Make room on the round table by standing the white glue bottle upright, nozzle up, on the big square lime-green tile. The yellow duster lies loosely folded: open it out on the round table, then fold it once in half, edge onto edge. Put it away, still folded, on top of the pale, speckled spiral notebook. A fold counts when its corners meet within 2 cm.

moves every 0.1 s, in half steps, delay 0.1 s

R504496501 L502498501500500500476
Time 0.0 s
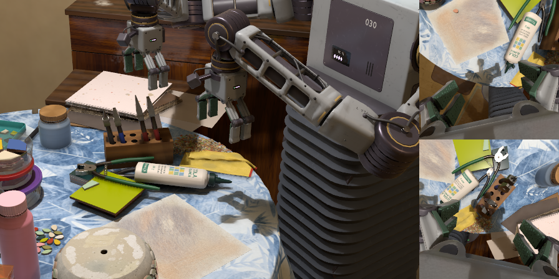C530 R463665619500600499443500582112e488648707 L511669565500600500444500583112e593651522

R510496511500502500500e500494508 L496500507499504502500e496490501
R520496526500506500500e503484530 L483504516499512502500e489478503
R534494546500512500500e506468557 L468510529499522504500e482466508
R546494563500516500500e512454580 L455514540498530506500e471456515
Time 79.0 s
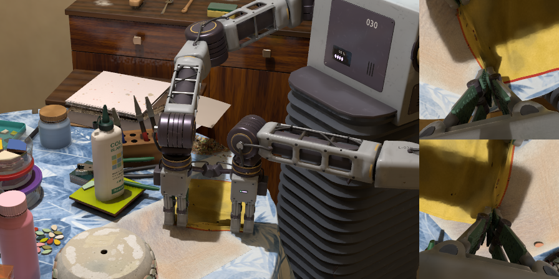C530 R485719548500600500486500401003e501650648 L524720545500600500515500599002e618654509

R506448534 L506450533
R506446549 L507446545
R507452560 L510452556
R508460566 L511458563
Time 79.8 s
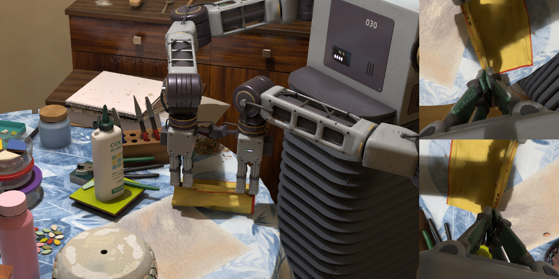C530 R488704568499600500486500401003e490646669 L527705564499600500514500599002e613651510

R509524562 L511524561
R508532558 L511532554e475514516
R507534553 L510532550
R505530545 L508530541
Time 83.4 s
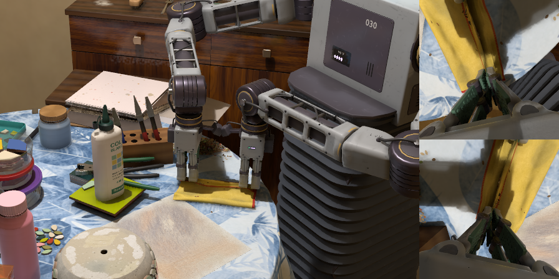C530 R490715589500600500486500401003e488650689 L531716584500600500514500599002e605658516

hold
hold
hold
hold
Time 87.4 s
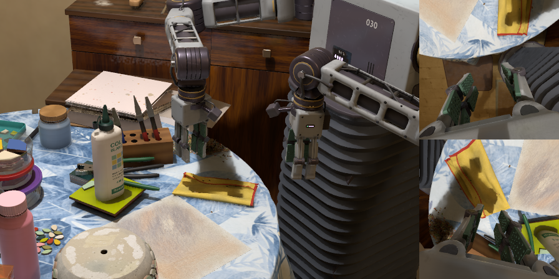C530 R492698588500600500416500446034e487645689 L555685555500600500492500600060e639643502

R494500492499536502500e501498488
R494500492499538502500e501498490
R494500492499538502500e501500488
R496502493500538500500
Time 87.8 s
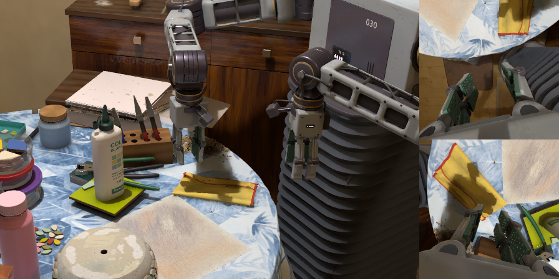C530 R490698586500600500404500471034e487645687 L555685555500600500492500600060e639643502

R496500493500536500500
R494502492500536500500
R494502492498536499500
R496500493498530501500
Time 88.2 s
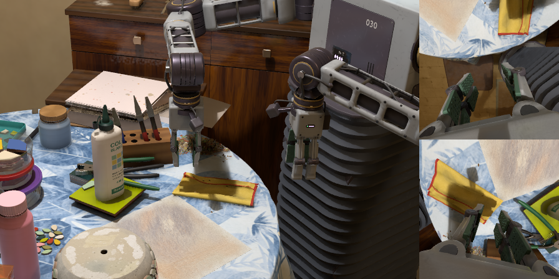C530 R489699584500600501400500497034e487646685 L555685555500600500492500600060e639643502

R497498495499522502500
R501498498500512500500
hold
R501498502500502500500
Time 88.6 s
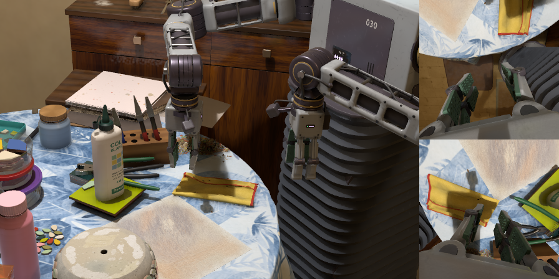C530 R488700583500600500401500514034e488647684 L555685555500600500492500600060e639643502

hold
hold
hold
hold
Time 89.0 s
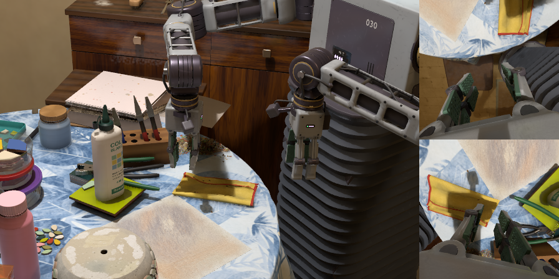C530 R488700583500600500401500515034e488647684 L555685555500600500492500600060e639643502

hold
hold
hold
hold
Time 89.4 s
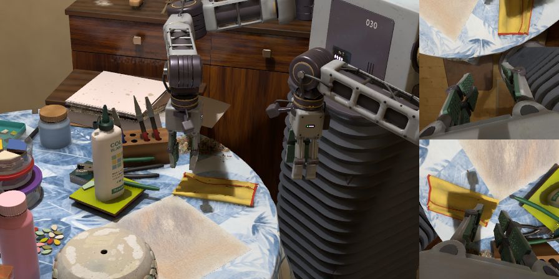C530 R488700583500600500401500515034e488647684 L555685555500600500492500600060e639643502

hold
hold
hold
hold
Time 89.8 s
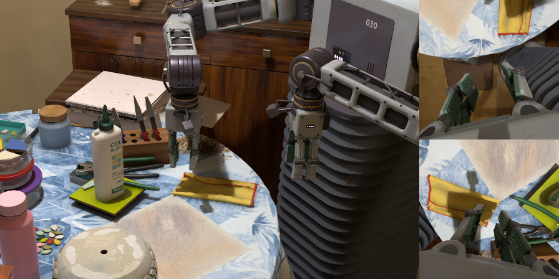C530 R488700583500600500401500515034e488647684 L555685555500600500492500600060e639643502

hold
hold
hold
hold
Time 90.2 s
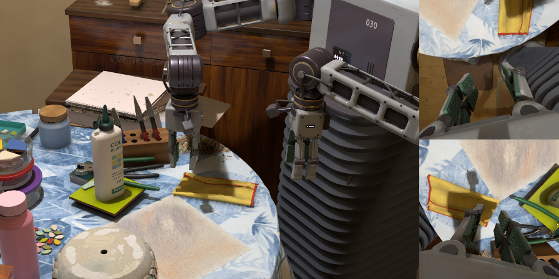C530 R488700583500600500401500515034e488647684 L555685555500600500492500600060e639643502

hold
hold
hold
hold
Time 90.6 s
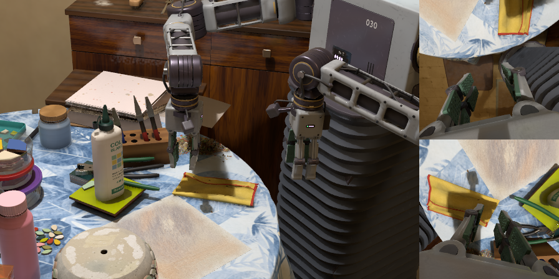C530 R488700583500600500401500515034e488647684 L555685555500600500492500600060e639643502

hold
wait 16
L497502505500492500460
L491506512500482500500
L483512518500472500500
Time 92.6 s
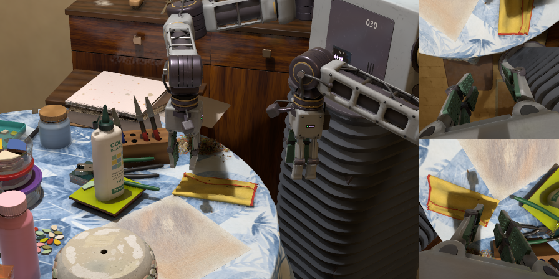C530 R488700583500600500401500515034e488647684 L555685555500600500492500600060e639643502

L480516522500468500500
L478516521500464500500
L477516523500462500500
L477516523501464502500
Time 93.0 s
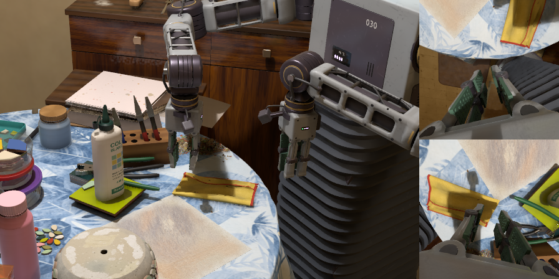C530 R488700583500600500401500515034e488647684 L551689559501600500468500595020e633646503

L479518524501464502500
L479518524500464500500
L479516524500462500500
L478516521499462502500
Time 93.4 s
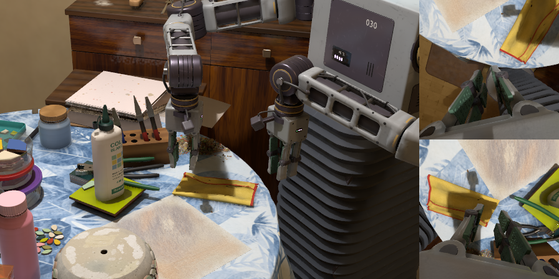C530 R488700583500600500401500515034e488647684 L547692563500600500447500585020e627649505

L478518521499464502500e470508511
L478518521500464500500
R501498502500500500486 L478518521500464500500
R503508503 L478522521499464502500
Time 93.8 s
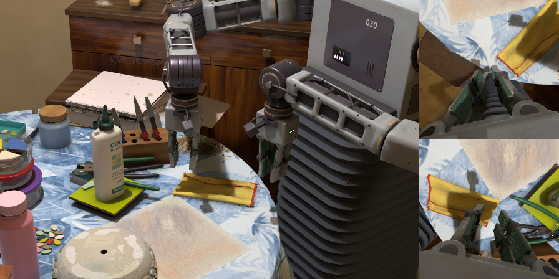C530 R488700583500600500401500515034e488647684 L541697567500600500424500565020e621651507

R505520505 L476528523499464502500
R509532506499502502500 L473534524501464502500
R513540507 L469542525502462501500
R512544509498504499500 L469546525500462500500
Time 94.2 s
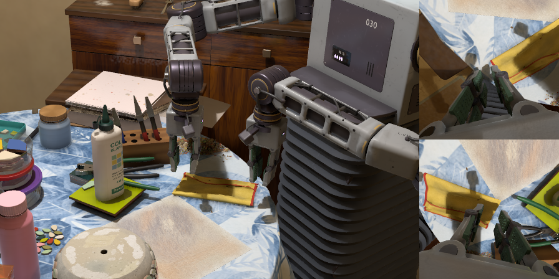C530 R489704584500600500401500515034e488649684 L536703572500600500410500543020e615655510

R512544509e503516505 L469546523499466502500
R509538506500502500500 L479542517499476502500
R505532503 L487538509499486502500
R504526501 L497530503499494502500
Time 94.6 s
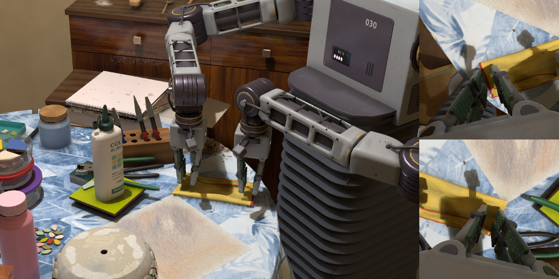C530 R491714585500600500402500517020e488652686 L529713576500600500402500521020e609661515

R502520501 L502524501
R502510501 L502514501
R502504501 L502506501
L502502501
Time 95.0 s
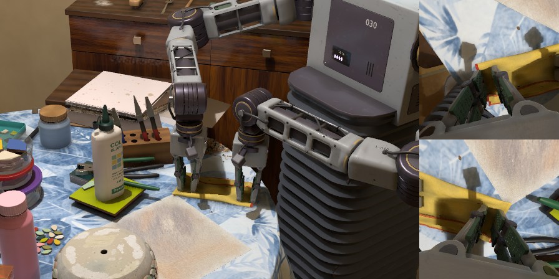C530 R491719585500600500402500517020e489655686 L529719577500600500402500518020e609664516

R502500501
L502498501
hold
hold
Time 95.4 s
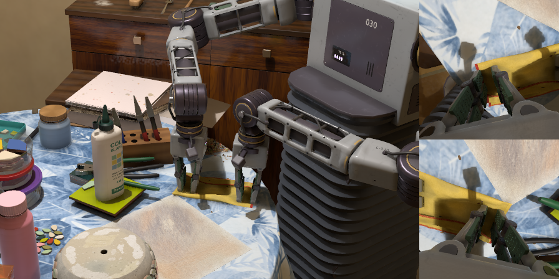C530 R491719585500600500402500518020e489655686 L529719577500600500402500518020e610664516

hold
hold
hold
hold
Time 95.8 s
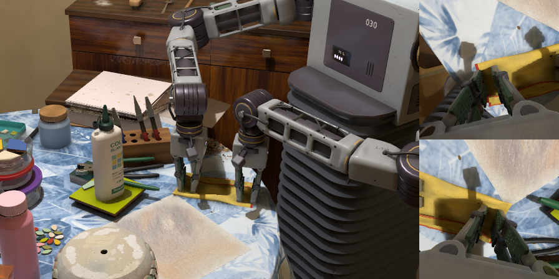C530 R491719585500600500402500517020e489655686 L529719577500600500402500518020e610664516

L502496499e496492499
L502492501
L500492508
L500496516
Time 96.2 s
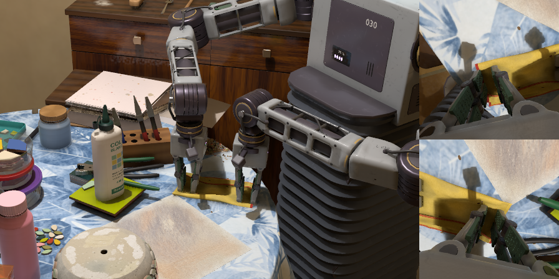C530 R491719585500600500402500517020e489655686 L529719577500600500402500518020e609663515

L502498525
L505498530
L506496533
L506498533
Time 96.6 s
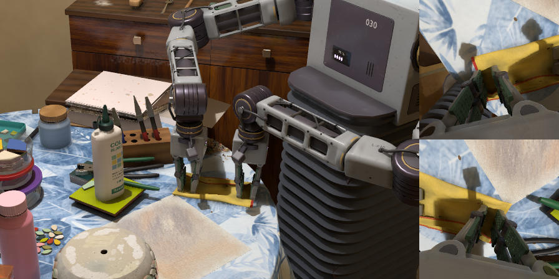C530 R491719585500600500402500517020e489655686 L529719581500600500402500518020e607664517

L506498533
L506498533
L508498527
L507498522
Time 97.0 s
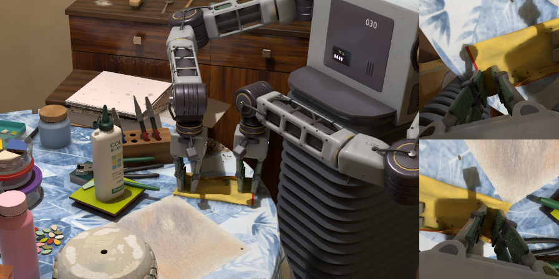C530 R491719585500600500402500517020e489655685 L530719588500600500402500518020e604665519

hold
hold
hold
hold
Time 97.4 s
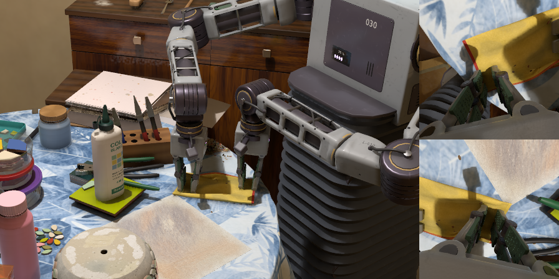C530 R491719585500600500402500517020e489655685 L531719591500600500402500518020e603666520

hold
hold
hold
hold
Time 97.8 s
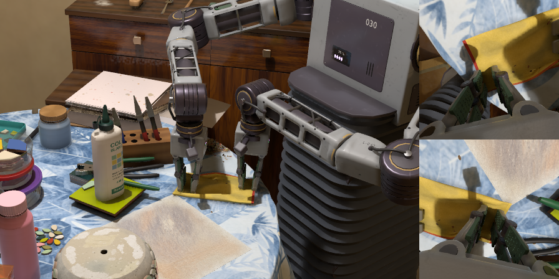C530 R491719585500600500402500517020e489655686 L531719590500600500402500518020e603666520

hold
hold
hold
hold
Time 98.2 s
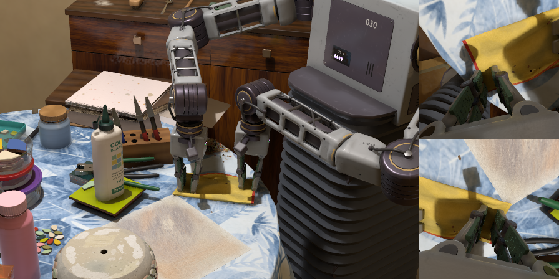C530 R491719585500600500402500517020e489655686 L531719590500600500402500518020e603666520

hold
hold
hold
hold
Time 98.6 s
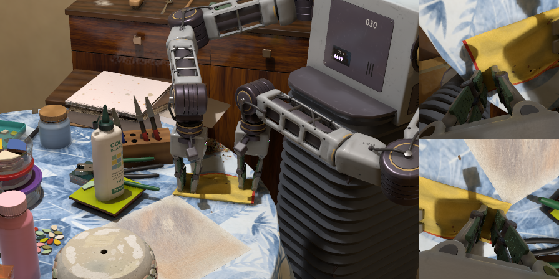C530 R491719585500600500402500517020e489655686 L531719590500600500402500518020e603666520

hold
hold
hold
hold
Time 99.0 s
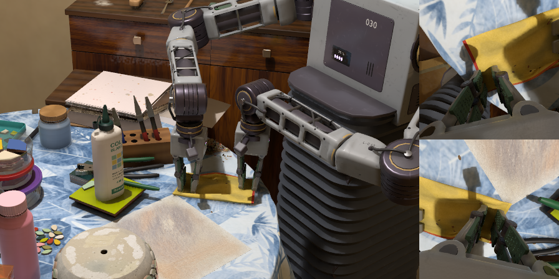C530 R491719585500600500402500517020e489655686 L531719590500600500402500518020e603666520

hold
hold
hold
hold
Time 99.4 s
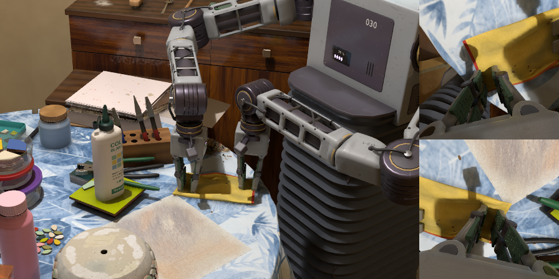C530 R491719585500600500402500517020e489655686 L531719590500600500402500518020e603666520

hold
hold
hold
hold
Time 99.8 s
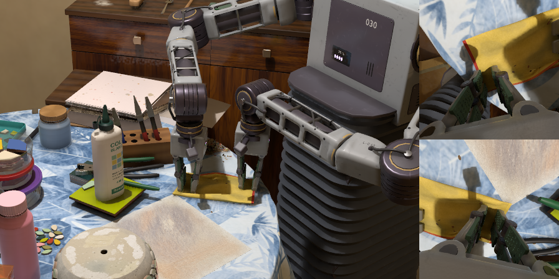C530 R491719585500600500402500517020e489655686 L531719590500600500402500518020e603666520

hold
hold
hold
hold
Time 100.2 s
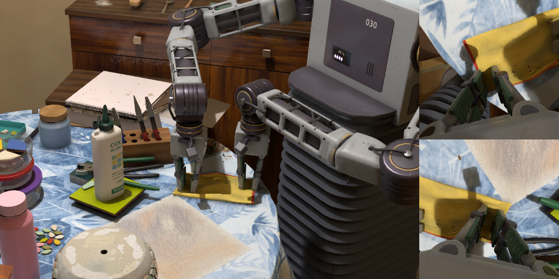C530 R491719585500600500402500517020e489655686 L531719590500600500402500518020e603666520

hold
hold
hold
hold
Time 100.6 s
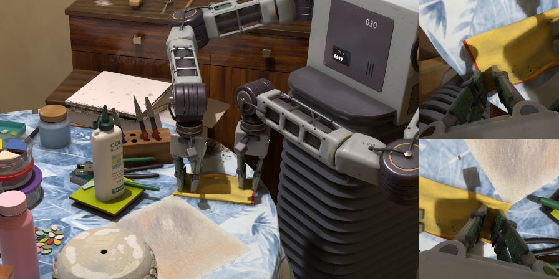C530 R491719585500600500402500517020e489655686 L531719590500600500402500518020e603666520

hold
hold
hold
L502500501
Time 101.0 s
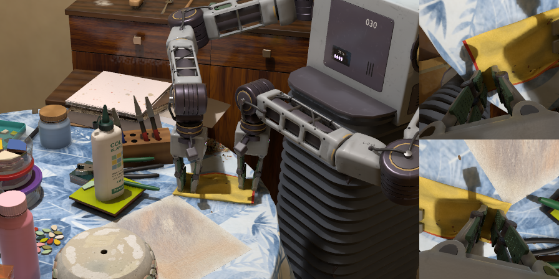C530 R491719585500600500402500517020e489655686 L531719590500600500402500518020e603666520

R502496501
R501492502
R502492507
R504494516
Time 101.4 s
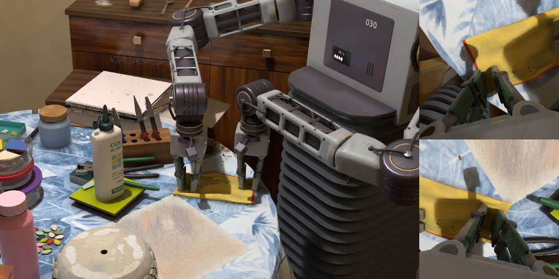C530 R491718585500600500402500517020e489655686 L531719590500600500402500518020e603666520

R507498522
R506498526
R507498529
R505496530
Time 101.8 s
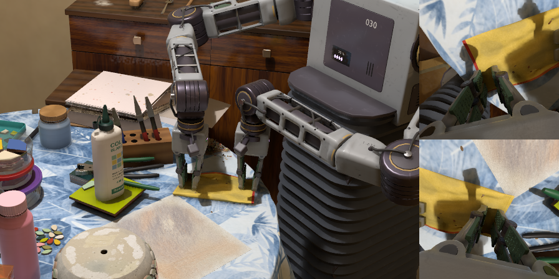C530 R492718589500600500402500517020e489654690 L531719590500600500402500518020e603666520

R507496529
R507496529
R506498524
R505496520 L502494501
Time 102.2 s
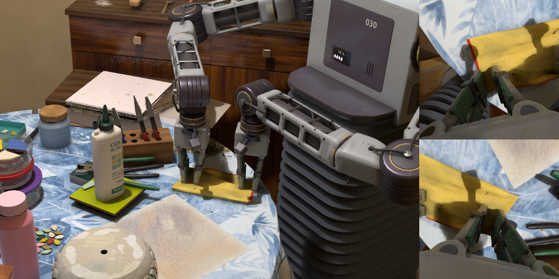C530 R493718595500600500402500517020e488654696 L531719590500600500402500518020e603666520

R503484511 L502480501
R501468504500500500512 L502464501500500500540
R499452496e494476492 L505446497
R495444488e494476484 L511434488
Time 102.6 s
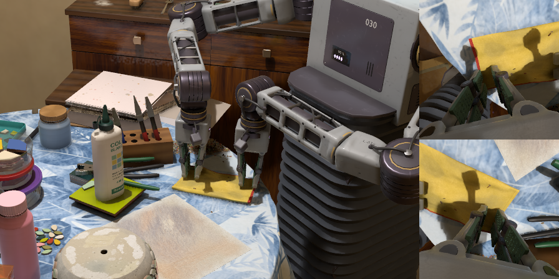C530 R493715598500600500402500517022e488653698 L531716590500600500402500518025e603665520

R487448472 L526434463
R481462460 L542446441e552470460
R481472460 L553454425e570468454
R485480469 L555458421
